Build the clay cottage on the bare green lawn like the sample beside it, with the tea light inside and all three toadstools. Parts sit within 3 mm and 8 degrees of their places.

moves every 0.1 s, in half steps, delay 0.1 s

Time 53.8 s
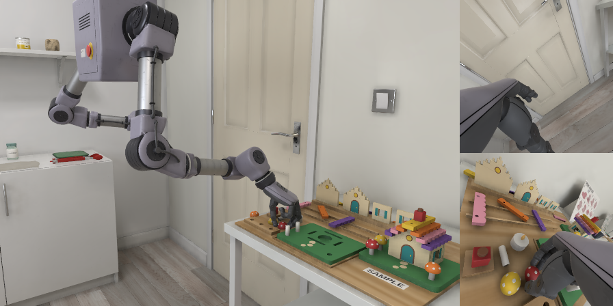C510 R540602507500600500599500483027t514521626i522564625m505563626r489540566l473538559e445541473 L416585665499600500419500442096t515512623i526395624m505394625r484394622l460398603e328524609

Rt501512497i500497499m500496498r500500499l500500499
Rt502516497i500496499m500495498r500500497l500500497
Rm500496499
Rr500500497l500500497
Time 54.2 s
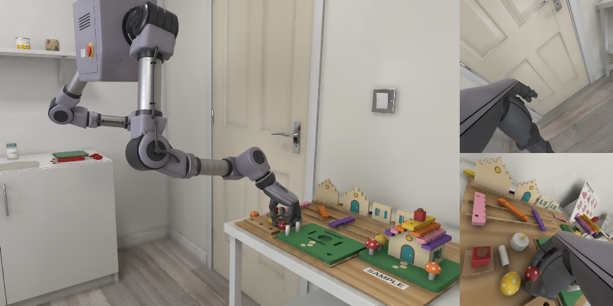C510 R540602507500600500599500483025t514522625i522562625m505562625r489540564l473538557e445541473 L416585665499600500419500442096t515512623i526395624m505394625r484394622l460398603e328524609

Rt501515497i500496499r500500497l500500498
Rm500495498l500500498
Rt501516497r500500497l500500498
hold
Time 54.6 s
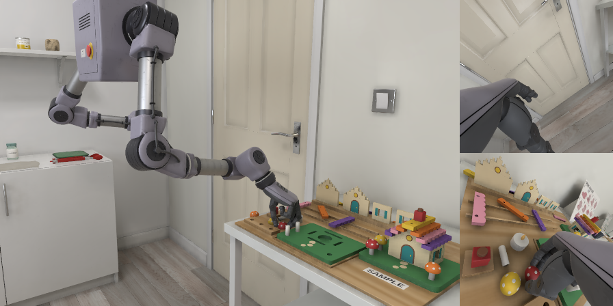C510 R540602507500600500599500483025t514522625i522562625m505562625r489540560l473538555e445541473 L416585665499600500419500442096t515512623i526395624m505394625r484394622l460398603e328524609

R502500499r500501497l500501498
R502496499
R500482497
R499460496t501510498m500495498r500501499l500501499
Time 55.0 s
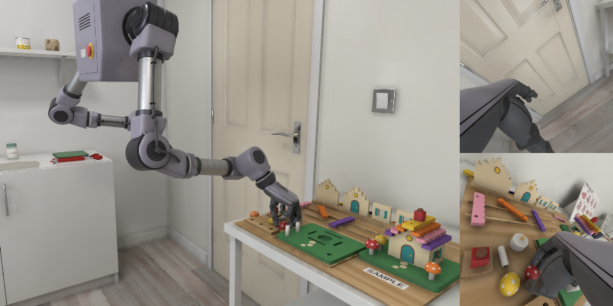C510 R541601506500600500598500483024t514524625i522563625m505563625r488541557l473539552e445541472 L416585665499600500419500442096t515512623i526395624m505394625r484394622l460398603e328524609

R500440482
R499426459502500499500r500501500
R499434433503500497500
R498456410
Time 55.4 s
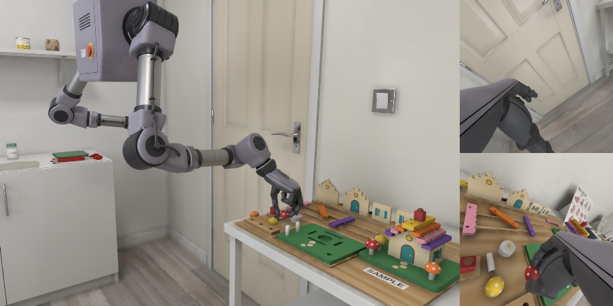C510 R540587499502600501598499483025t514523625i522563625m505563625r488542557l472539552e447534457 L416585666499600500419500442096t515512623i526395624m505394625r484394622l460398603e328524609

R499490415502500499500t501511498
R499516440t501510498
R498528470
R498522488
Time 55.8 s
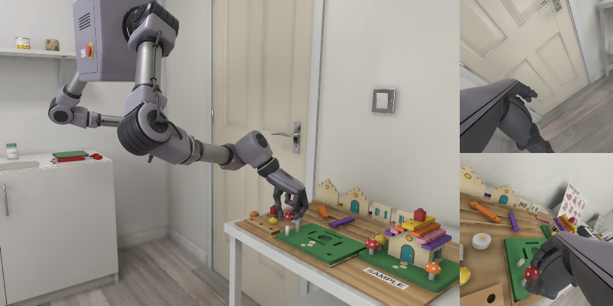C510 R540589486502600502598498483025t514523625i522563625m505563625r488542557l472539552e450522442 L416585665499600500419500442096t515512623i526395624m505394625r484394622l460398603e328524609

R499510498
R500504500499500498500
hold
hold
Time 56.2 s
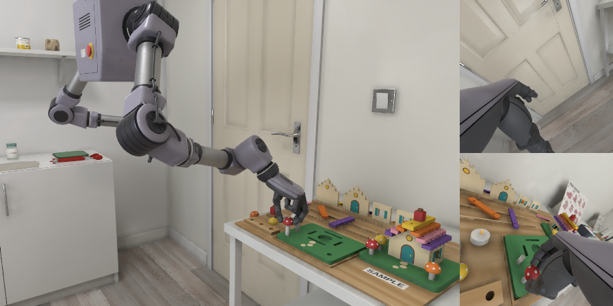C510 R540590485503600501598498483025t514523625i522563625m505563625r488542557l472539552e449523442 L416585665499600500419500442096t515512623i526395624m505394625r484394622l460398603e328524609

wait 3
R500502500
R499504498
R497504500
R497504500
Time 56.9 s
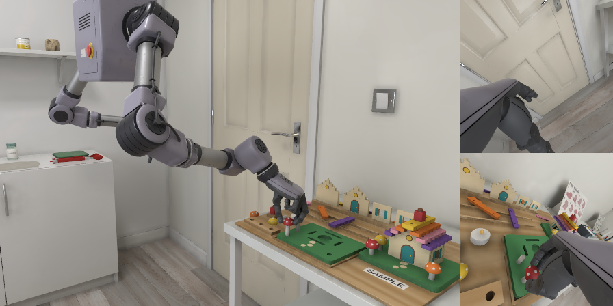C510 R540590485503600501598497483025t514523625i522563625m505563625r488542557l472539552e449523443 L416585665499600500419500442096t515512623i526395624m505394625r484394622l460398603e328524609

R500506500
R502506499
R500506500
R500506500
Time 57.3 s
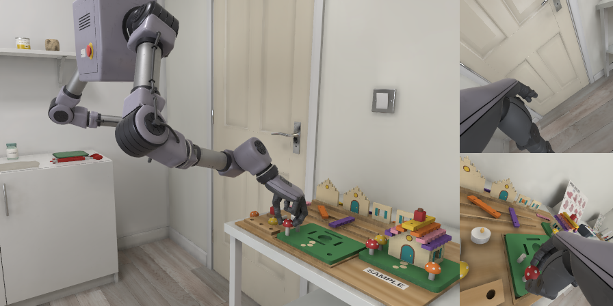C510 R540591485503600501598497483025t514523625i522563625m505563625r488542557l472539552e448524443 L416585665499600500419500442096t515512623i526395624m505394625r484394622l460398603e328524609

R500506500
R500508500
R500508500
R501508502
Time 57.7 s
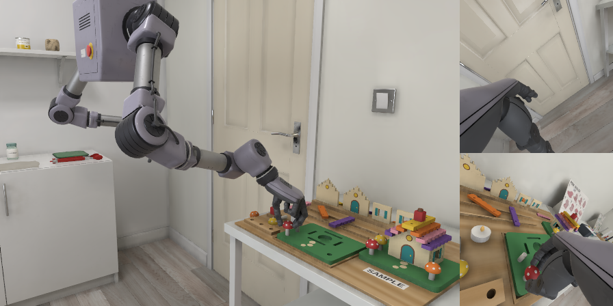C510 R540593485503600501598498483025t514523625i522563625m505563625r488542557l472539552e448525444 L416585665499600500419500442096t515512623i526395624m505394625r484394622l460398603e328524609

hold
R500500500
hold
hold
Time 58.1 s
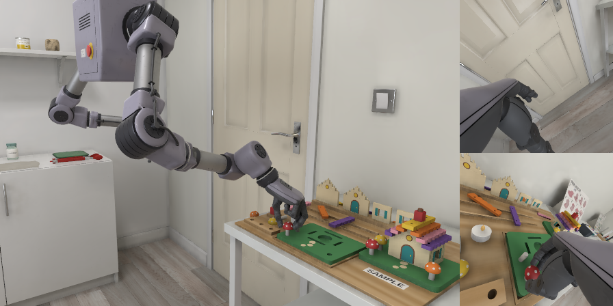C510 R540594485503600501598498483025t514523625i522563625m505563625r488542557l472539552e448525445 L416585665499600500419500442096t515512623i526395624m505394625r484394622l460398603e328524609

Rt500506499i500497499m500497499
Rt500501500i500499500m500499500
R500498500t500499500i500501500m500501500
Ri500501500
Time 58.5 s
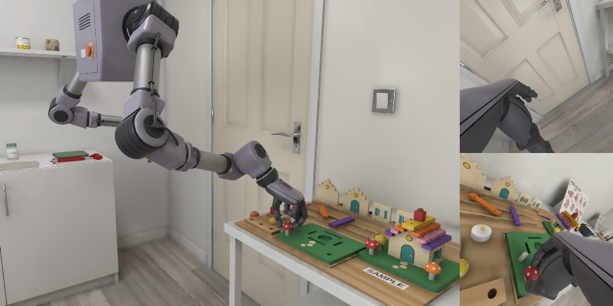C510 R540594485503600501598497483026t514522625i522564625m505563626r488542557l472539552e448525445 L416585665499600500419500442096t515512623i526395624m505394625r484394622l460398603e328524609

Rt500499500i500501500m500501500
Ri500502500m500501500
Rt500496500i500504500m500505500
Rt501495500i501509500m500510500r500499504l500499503
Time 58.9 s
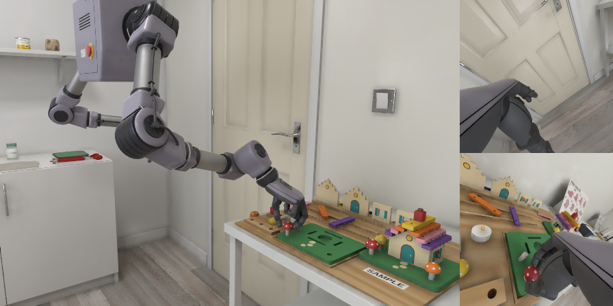C510 R540593485503600501598497483029t514521625i522566625m505565626r488542557l472539552e448525445 L416585665499600500419500442096t515512623i526395624m505394625r484394622l460398603e328524609

Rt501504500i500501500m500502500r500498506l500499505
R500496500t501503499i500502500m500502500r500498506
R500490500t500499499i500503500m500503500r500499505l500499504
R498474507500502500500t500497500i500505500m500505500l500499503
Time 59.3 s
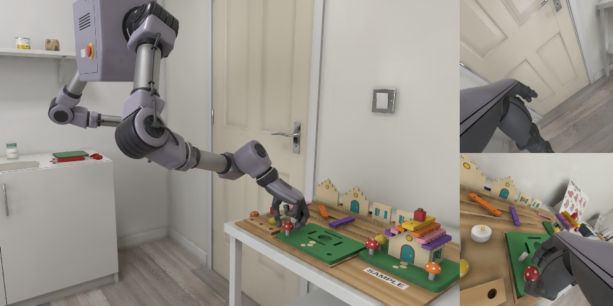C510 R540593485503600501598497483034t515521625i523570625m505571626r489540563l473538556e448525444 L416585665499600500419500442096t515512623i526395624m505394625r484394622l460398603e328524609

R496458519500504500500t500498500r500500502
R490462550500512503500l500500501
R481480586500522503500
R476502612500526503500
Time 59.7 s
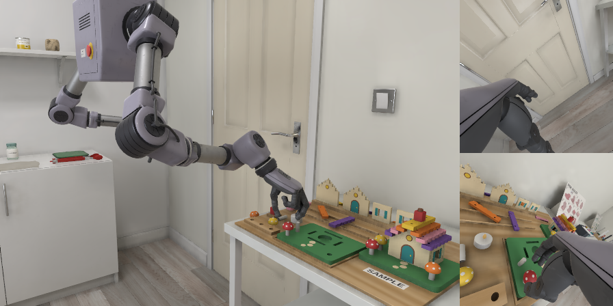C510 R539586492502600501597498477041t515519625i523575626m505575626r489540566l473537559e445532454 L416585665499600500419500442096t515512623i526395624m505394625r484394622l460398603e328524609

R475514616500526503500
R481524595498522504500
R489532564500516503500
R493530535498508501500
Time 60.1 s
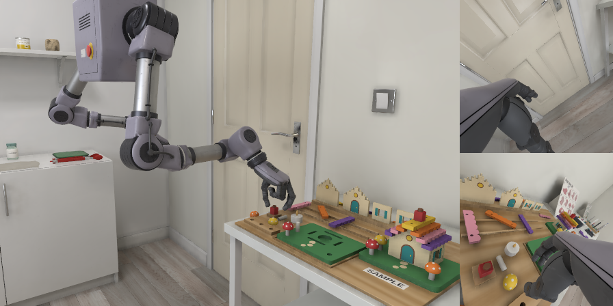C510 R534589513500600500592500460041t515519625i523575626m505575626r489540566l473538559e438543486 L416585666499600501419500442096t515512623i526395624m505394625r484394622l460398603e328524609

R496520511
R498510501
hold
hold
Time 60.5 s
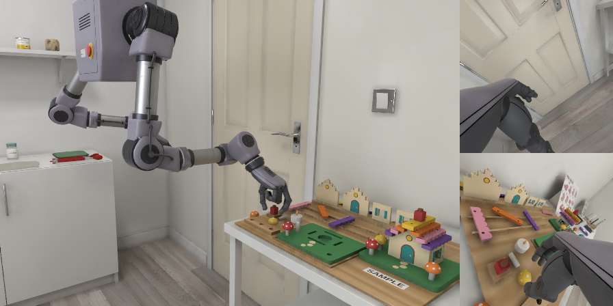C510 R533593516500600500591500458041t515519625i523575626m505575626r489540566l473538559e438544488 L416585665499600500419500442096t515512623i526395624m505394625r484394622l460398603e328524609

R502508499
R500520497
R499530498
R499536498
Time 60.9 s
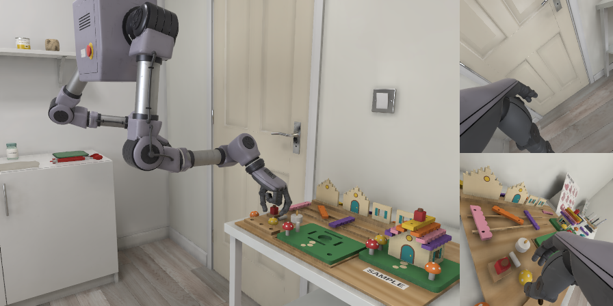C510 R533596516500600500591500459041t515519625i523575626m505575626r489540566l473538559e438544488 L416585665499600500419500442096t515512623i526395624m505394625r484394622l460398603e328524609

R500534500
R500526500
R501516502
R500510500
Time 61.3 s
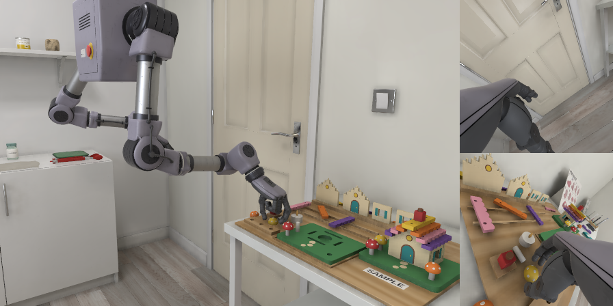C510 R533602516500600500591500459041t515519625i523575626m505575626r489540566l473538559e438544489 L416585665499600500419500442096t515512623i526395624m505394625r484394622l460398603e328524609

R500504500
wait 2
Rt500504500i500496500m500496500
Rt500508500i499493500m500493500
Rt500511500i499490500m500489500
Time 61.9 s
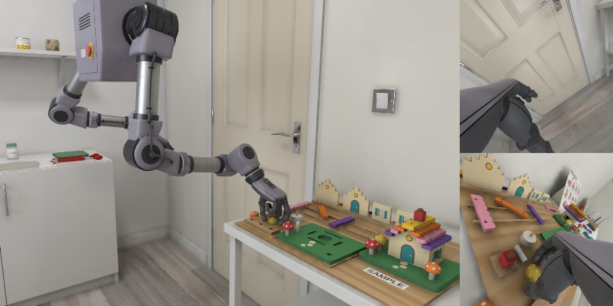C510 R533602516500600500591500459041t515518625i523574626m505574626r489540566l473538559e438544489 L416585665499600500419500442096t515512623i526395624m505394625r484394622l460398603e328524609

Rt501513500i499494500m500494500
R500504497500502500500t501508500i499494500m500495500
Rt501510499m500496500
Rt501509498i500498499m500498499
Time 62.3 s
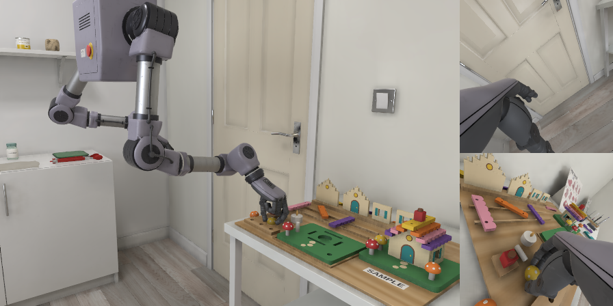C510 R533602516499600501591501458027t514521626i522564626m505564626r489540566l473538559e438544489 L416585666499600500419500442096t515512623i526395624m505394625r484394622l460398603e328524609

R502504499t501514497i500497499m500498499r500500499l500500499
Rt502518496i500496499m500497498r500500497l500500497
Rt502517496i500496499
Rt502517496i500495498m500495498r500500497l500500498
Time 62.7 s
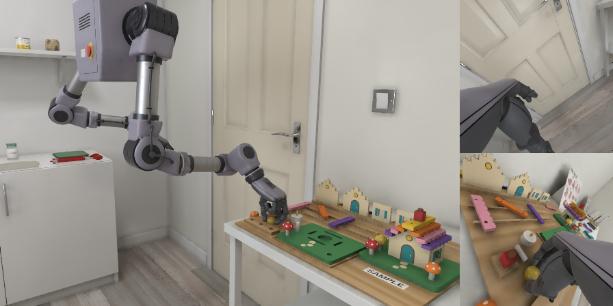C510 R533602516499600501591501458025t514523625i522563625m505563625r489540564l473538557e438544489 L416585665499600500419500442096t515512623i526395624m505394625r484394622l460398603e328524609

Rr500500497l500500498
Rl500500498
Rr500500497l500500498
hold
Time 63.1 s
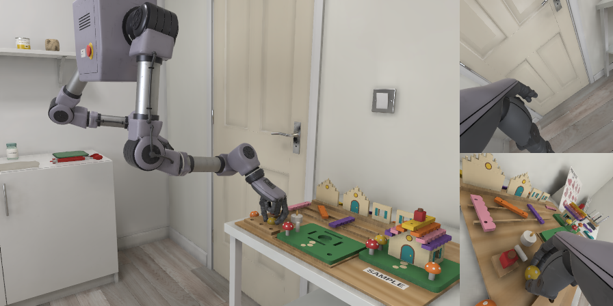C510 R533602516499600501591501458025t514523625i522563625m505563625r489540560l473538555e438544489 L416585665499600500419500442096t515512623i526395624m505394625r484394622l460398603e328524609

R500500497r500501497l500501498
R500496497
R505484493
R511466483t502514497i499493499r500501499l500501499
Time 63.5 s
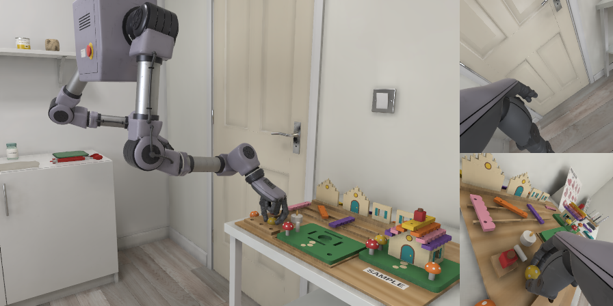C510 R533602516500600500591501458024t514525625i522564625m505564625r488541557l473538553e438544489 L416585665499600500419500442096t515512623i526395624m505394625r484394622l460398603e328524609

R525452461502500499500
R538446436
R549450419503500500500t501514497r500501499l500501499
R554454412503500500500
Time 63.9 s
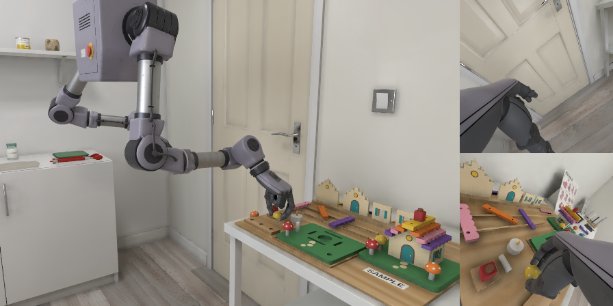C510 R538593508500600501591500458024t515525625i522564626m505564625r488542556l472539552e443542479 L416585666499600500419500442096t515512623i526395624m505394625r484394622l460398603e328524609

R549472422
R535496442502500499500
R520516468
R507518486
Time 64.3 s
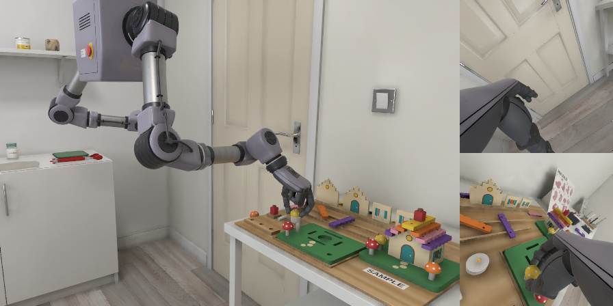C510 R548588492500600503591501458024t514525625i522564626m505564625r488543556l472540551e455534458 L416585665499600500419500442096t515512623i526395624m505394625r484394622l460398603e328524609

R503510497
hold
hold
hold
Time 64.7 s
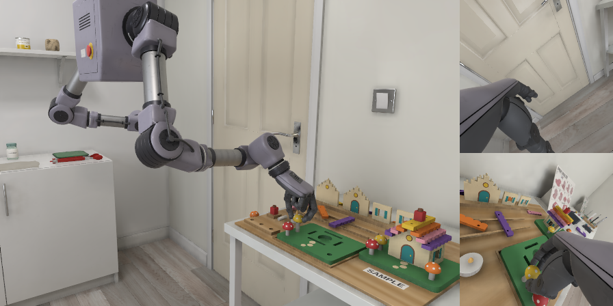C510 R548590491501600503591501458024t514525625i522564626m505564625r488543556l472540551e455534459 L416585665499600500419500442096t515512623i526395624m505394625r484394622l460398603e328524609

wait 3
R498500501499500498500
R498502501499500496500
R497502503498500494500
R498502501498500494500
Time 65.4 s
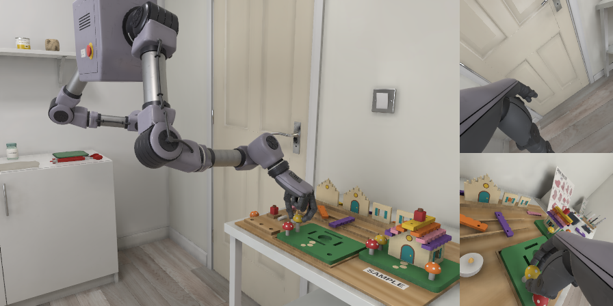C510 R548590492503600503591499458024t514525625i522564626m505564625r488543556l472540551e453535459 L416585665499600500419500442096t515512623i526395624m505394625r484394622l460398603e328524609

R498504501
R499504498497500497500
R499504498499500498500
R500506500
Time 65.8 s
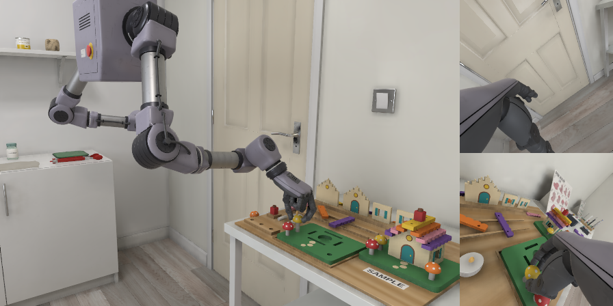C510 R548591492505600501591495458024t514525625i522564626m505564625r488543556l472540551e452535460 L416585665499600500419500442096t515512623i526395624m505394625r484394622l460398603e328524609

R500506500
R501506502
R500506500
R500508500
